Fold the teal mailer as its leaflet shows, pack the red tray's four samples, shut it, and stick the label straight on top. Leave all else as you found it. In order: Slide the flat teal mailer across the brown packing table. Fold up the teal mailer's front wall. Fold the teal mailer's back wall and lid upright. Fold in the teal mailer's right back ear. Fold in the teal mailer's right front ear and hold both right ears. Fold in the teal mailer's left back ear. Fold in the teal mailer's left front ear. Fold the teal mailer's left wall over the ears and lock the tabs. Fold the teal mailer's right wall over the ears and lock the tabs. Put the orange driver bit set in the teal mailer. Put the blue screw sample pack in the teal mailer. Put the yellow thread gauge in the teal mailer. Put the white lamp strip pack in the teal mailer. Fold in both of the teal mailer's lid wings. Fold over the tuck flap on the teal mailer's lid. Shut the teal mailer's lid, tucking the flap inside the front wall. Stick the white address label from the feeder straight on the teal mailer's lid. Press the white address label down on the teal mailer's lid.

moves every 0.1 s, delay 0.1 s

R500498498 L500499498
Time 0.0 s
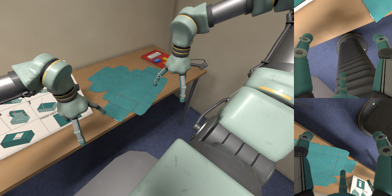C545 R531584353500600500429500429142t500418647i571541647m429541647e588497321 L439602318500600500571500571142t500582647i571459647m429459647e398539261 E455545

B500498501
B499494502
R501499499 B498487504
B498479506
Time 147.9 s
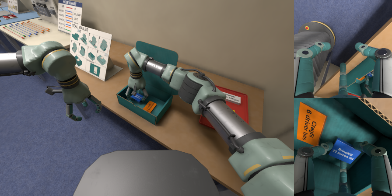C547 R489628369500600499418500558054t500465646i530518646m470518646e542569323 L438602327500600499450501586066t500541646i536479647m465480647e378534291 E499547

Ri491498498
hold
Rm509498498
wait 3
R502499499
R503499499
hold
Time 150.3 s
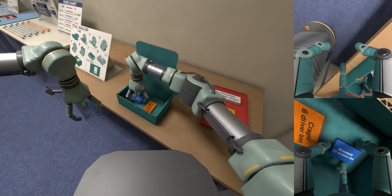C547 R489630369500600500418500558066t500460646i535522646m465522646e543571323 L438602327500600499450501586066t500541646i536479647m465480647e378534292 E499547

hold
R501487499t500496500i505502500m495502500
R501466498i505502501m495502501
R501445498t500495500
R502435496i502500500
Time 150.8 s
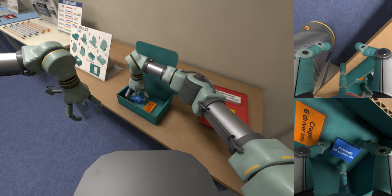C547 R489624369500600500418500558075t500457646i540524647m460524646e544565324 L438602327500600499450501586066t500541646i536479647m465480647e378534291 E499547

R509439491i500499500
R518451485t500499500m500499500
R531467476
R543481469500499500500
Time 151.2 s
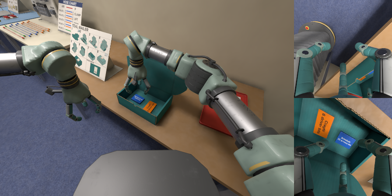C547 R492606367500600500418500558077t500454646i540523647m459524647e552555326 L438602327500600499450501586066t500541646i536479647m465480647e378534292 E499547

R552492462m501500500
R556497459499498500500
R557500457
R557500457499498500500
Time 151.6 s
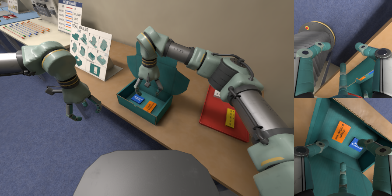C547 R508603355500600501418500557077t500454646i540523647m460524647e573557324 L438602327500600499450501586066t500541646i536479647m465480647e378534291 E499547

R557500457
R558500458499498500500e559510478
R558500458
R558500458
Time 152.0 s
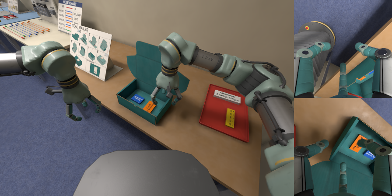C547 R527603341500600500417499555077t500454646i540523647m460524647e594560317 L438602327500600499450501586066t500541646i536479647m465480647e378534291 E499547

R557500458499499499500
R557500458499498499500
R556500458
R556500459500498500500
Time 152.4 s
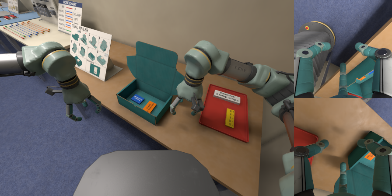C547 R545603328500600500416500554077t500454646i540523647m460524647e613561305 L438603327500600499450501586066t500541646i536479647m465480647e378535292 E499547

R557500466
R558501476500498500500
R558503492
R558505509
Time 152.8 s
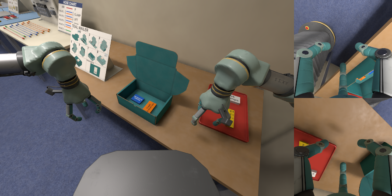C547 R564604317500600501415499552077t500454646i540523647m460524647e629561288 L438603328500600499450501586066t500541646i536479647m465480647e377535292 E499547

R559506522499499500500
R560507529499498499500
R560508532500498499500
R560507533
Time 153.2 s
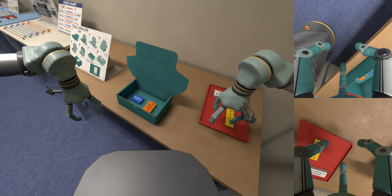C547 R584606324500600499414500551077t500454646i540523647m460524647e636559277 L438603328500600499450501586066t500541646i536479647m465480647e377535292 E499547

R560507532501499499500
R560507532501499500500
R550506527
R531503517501499499500
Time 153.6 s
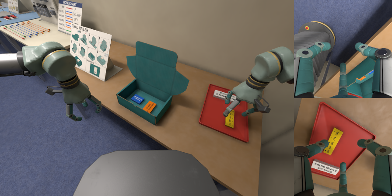C547 R601609334500600499413500549077t500454646i540523647m460524647e637558274 L438603328500600499450501586066t500541646i536479647m465480647e377535292 E499547

R513500507
hold
hold
R499498498500500500500
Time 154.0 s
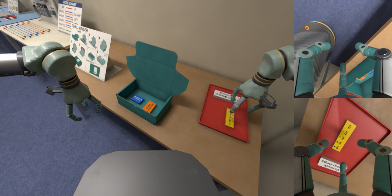C547 R609610338500600500413500549077t500454646i540523647m460524647e637558274 L438603328500600499450501586066t500541646i536479647m465480647e377535292 E499547

hold
hold
R496521500t500499500
R494541501
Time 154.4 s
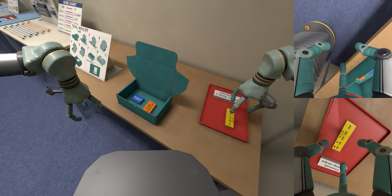C547 R609610338500600500413500549077t500454646i540523647m460524647e637558274 L438603328500600499450501586066t500541646i536479647m465480647e377535292 E499547

R493551500
R495543500
R497532499
R498525499
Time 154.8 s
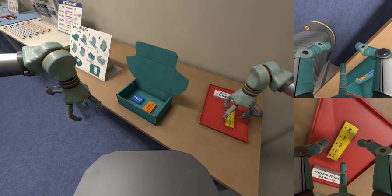C547 R607625339500600500413500549077t500453646i540523647m460524647e636564274 L438603328500600499450501586066t500541646i536479647m465480647e377535292 E499547

R499515499
R499507499
Rm499500500
Rt500503500i498499500m502499500
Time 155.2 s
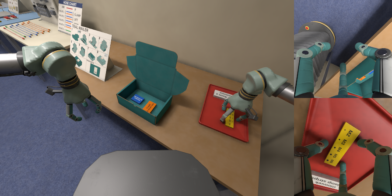C547 R607630339500600500413500549077t500453646i540522646m460523647e636567274 L438602328500600499450501586066t500541646i536479647m465480647e378535292 E499547

Rt500504500i495498500m505498500
Rt500505499i493497499m507497499
Rt500504499m507496499
R501502498t500503500i494497500m506497500
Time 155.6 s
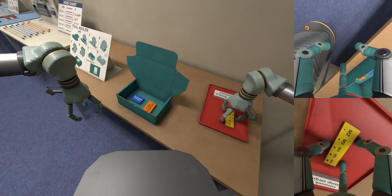C547 R607630339500600500413499549069t500458646i537521646m463521646e636567274 L438603328500600499450501586066t500541646i536479647m465480647e378535292 E499547

Rt500504500i495497500m506497500
Rt500504500i495497500
Rt500504500i495497500m505497500
Rt500504500i495497500m505497500
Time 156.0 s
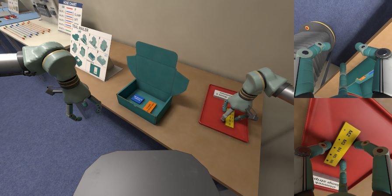C547 R607630339500600500413500549058t500462646i532518646m468519646e636567274 L438603328500600499450501586066t500541646i536479647m465480647e378535292 E499547

Rt500504500
Rt500504500i496498500m504497500
Rt500504500i496498500m504498500
Rt500504500m504498500
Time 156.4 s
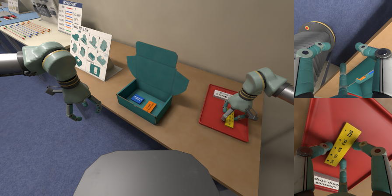C547 R608630339500600500413500549051t500465646i528516645m472516646e636567274 L438603328500600499450501586066t500541646i536479647m465480647e378535292 E499547

Rt500504500i497498500
Rt500505499i497498499m503498499
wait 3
R499500499
R499496499
R499490499
R499479499
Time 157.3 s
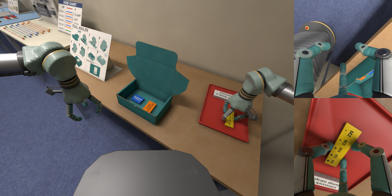C547 R608630339501600500413501549046t500466646i525515645m475516645e636567274 L438603328500600499450501586066t500541646i536479647m465480647e378535292 E499547

R500468499i498497500m502497500
R499459498
R499456498
R499466499
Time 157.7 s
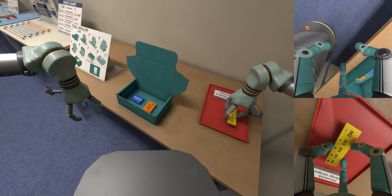C547 R607620339500600500413500549045t500467646i525515646m475515646e637562274 L438602328500600499450501586066t500541646i536479647m465480647e377535292 E499547

R500480499
hold
hold
hold
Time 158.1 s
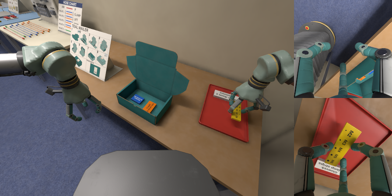C547 R607614339500600500413500548045t500466646i525515646m475515646e637560274 L438603328500600499450501586066t500541646i536479647m465480647e377535292 E499547

hold
hold
R498499499
R497499499
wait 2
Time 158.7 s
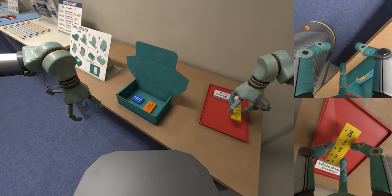C547 R607614339500600500413500549045t500466646i525515646m475515646e637560275 L438603328500600499450501586066t500541646i536479647m465480647e377535292 E499547

hold
R492483495500493500500
R483470490500486500500
R467469480500480500500t500505499i499497499m501496499
R453479471500479500500
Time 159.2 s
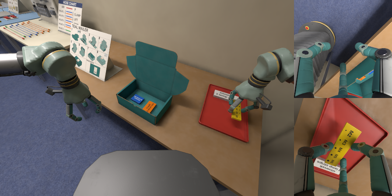C547 R605610338500600500410500543045t500466646i525515646m475515646e636558275 L438603328500600499450501586066t500541646i536479647m465480647e377535292 E499547

R443490465500479500500i498498499m502498499
R439494463500479500500
R439495462500479500500
R439495463499478500500
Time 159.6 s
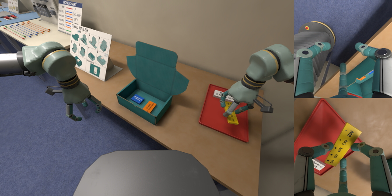C547 R588605328500600500402500520045t500467646i525515645m475515646e636557277 L438602328500600499450501586066t500541646i536479647m465480647e377535292 E499547

R439495470499478500500e478500535
R439496479500479501500
R440497496500479501500
R440497512499479501500
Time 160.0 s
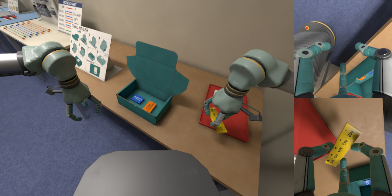C547 R568604318501600500400501496045t500467646i525515645m475516646e630557287 L438602328500600499450501586066t500541646i536479647m465480647e378535292 E499547

R441497527499479500500
R441498534500479500500
R441498537500479500500
R441498538501479501500
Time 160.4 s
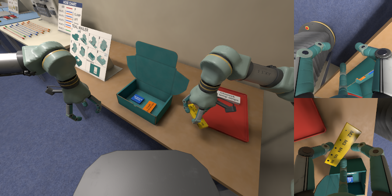C547 R549603324501600499404500472045t500467646i525515645m475516646e614557304 L438602328500600499450501586066t500541646i536479647m465480647e378534292 E499547

R441498539501478501500
R442498539501478501500
R442498539501479500500
R442498539501479500500
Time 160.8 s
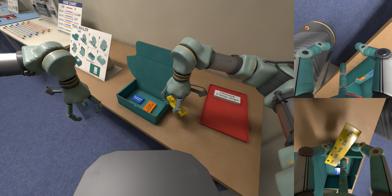C547 R529603337500600499414500449045t500467646i525515645m475516646e595554316 L438602327500600499450501586066t500541646i536479647m465480647e378534292 E499547

R442498539501479500500
R443499538501479501500
R448504535501481501500
R455513530501483501500
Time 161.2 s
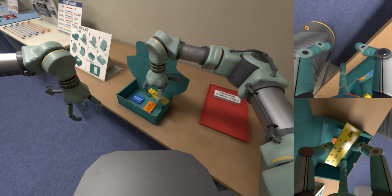C547 R508603352500600499431500428045t500467646i525515645m475516646e569550325 L438602327500600499450501586066t500541646i536479647m465480647e378534291 E499547

R469528522501488500500
R482542514501493500500
R494549507501497500500
R499547502
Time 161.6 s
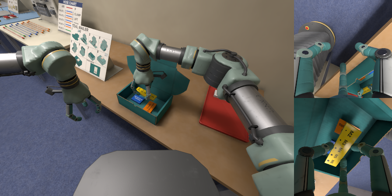C547 R497613360501600499441500419045t500467646i525515645m475516646e558556326 L438602327500600499450501586066t500541646i536479647m465480647e378534292 E499547

R501537500
R501526499
R501514499
hold
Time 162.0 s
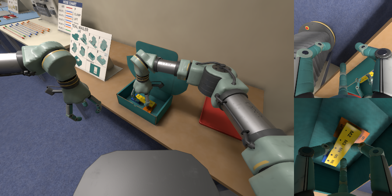C547 R497625360501600500442500419045t500467646i525515645m475516646e558562325 L438602327500600499450501586066t500541646i536479647m465480647e378534291 E499547

hold
hold
hold
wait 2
R502498499
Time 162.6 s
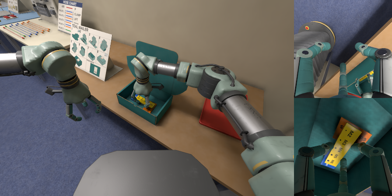C547 R497626361501600500442500419045t500467646i525515645m475516646e558563325 L438602327500600499450501586066t500541646i536479647m465480647e378534291 E499547

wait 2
Rt500504500i499498500
Rt500502500i501499500m499499500
Rt500498500i506502501m494502501
Rt500497500i507503501m493503501
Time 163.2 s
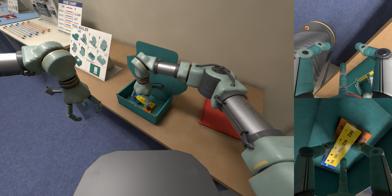C547 R497626361501600500442500419045t500467647i525516646m475516646e558563325 L438602327500600499450501586066t500541646i536479647m465480647e378534291 E499547

Rt500497500i507503501m493503501
Rm496502500
Ri501500500
hold
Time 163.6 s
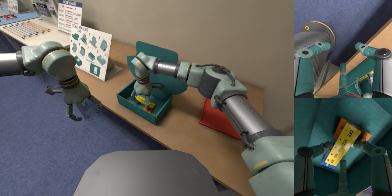C547 R497626361501600500442500419058t500463647i532519647m468519647e558563325 L438602327500600499450501586066t500541646i536479647m465480647e378534291 E499547

Rt500497500i503501500m497501500
hold
Rm498501500
R502499498i501501500
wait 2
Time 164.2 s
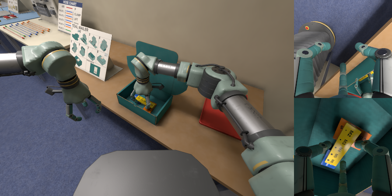C547 R497626360501600500442500419063t500461647i534520647m466520646e558563325 L438602327500600499450501586066t500541646i536479647m465480647e378534291 E499547

R501487499t500497500i503502500m497502500
R500466499
R502447497t500494500i505503500m495503500
R505439494t500496500
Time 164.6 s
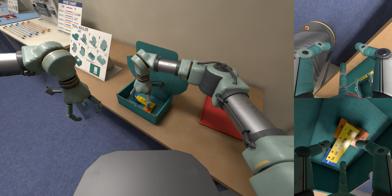C547 R497621360501600500442501419068t500458647i537521647m463521646e558561325 L438602327500600499450501586066t500541646i536479647m465480647e378534291 E499547

R514447488500502500500t500494500i505503500m495503500
R525461481500505500500e530482497
R538476473499508500500t500495500i505503500m495503500
R548488467499509501500
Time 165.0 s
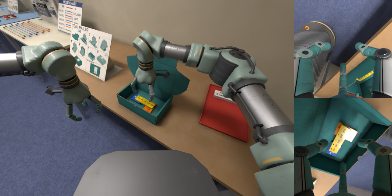C547 R502605357500600501439501421080t500452647i541524647m459524646e564549325 L438602327500600499450501586066t500541646i536479647m465480647e378534292 E499547

R555495463499510500500t500495500i505503500m495503500
R557498461500511500500t500496500
R558499460500511500500t500493500i506503500m494503500
R557500460500511500500
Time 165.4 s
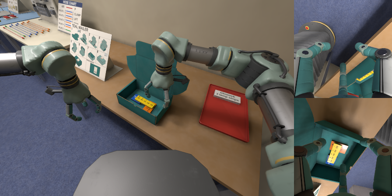C547 R519603345500600501430501428090t500447647i546527647m454527646e582550321 L438602327500600499450501586066t500541646i536479647m465480647e378534291 E499547

R557500460499511500500i503502500
R557500460499511500500m499501500
R557500460499511500500
R558500460499510500500
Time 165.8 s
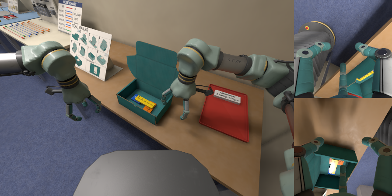C547 R540603330499600501421500439099t500443647i550529647m450529646e607553310 L438602327500600499450501586066t500541646i536479647m465480647e378534291 E499547

R557500461499510499500
R557499464499511499500
R555500474499511499500
R553501489499511500500
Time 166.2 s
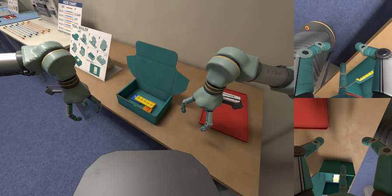C547 R559603319500600500414500449099t500443647i550529647m450529646e624554294 L438602328500600499450501586066t500541646i536479647m465480647e378534292 E499547

R551502509500511500500
R549503528500511500500
R548504540500511499500
R547504547500510499500
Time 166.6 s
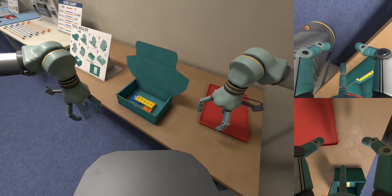C547 R575604325500600500408500460099t500443647i550529647m450529646e632554284 L438602328500600499450501586066t500541646i536479647m465480647e377534292 E499547

R547504548500510499500
R547503549501511500500
R547503548501511500500
R546503549501511499500
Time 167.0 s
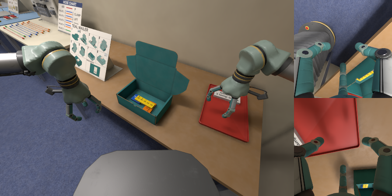C547 R591606341499600499404499472099t500443647i550529647m450529646e632553284 L438602328500600499450501586066t500541646i536479647m465480647e377534292 E499547

R546503549501511499500
R546503549501511499500
R546504549501511499500
R545504549501510499500
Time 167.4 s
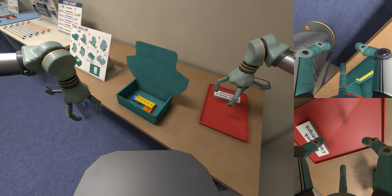C547 R607608358500600499401499484099t500443647i550529647m450529646e627553290 L438602328500600499450501586066t500541646i536479647m465480647e377534292 E499547

R542503546501510499500
R536502539501508499500
R530501533501507499500
R525500527501506499500
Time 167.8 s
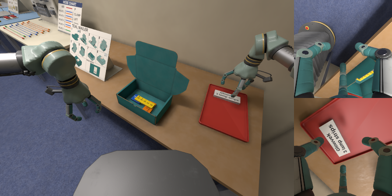C547 R620609372500600499400500494099t500443647i550529647m450529646e617552301 L438602327500600499450501586066t500541646i536479647m465480647e377534291 E499547

R516499518
R507499509
hold
hold
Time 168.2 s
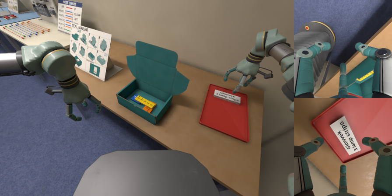C547 R625610376500600500400500498099t500443647i550529647m450529646e611552307 L438602327500600499450501586066t500541646i536479647m465480647e377534291 E499547

hold
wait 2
R498499498
R497499497
hold
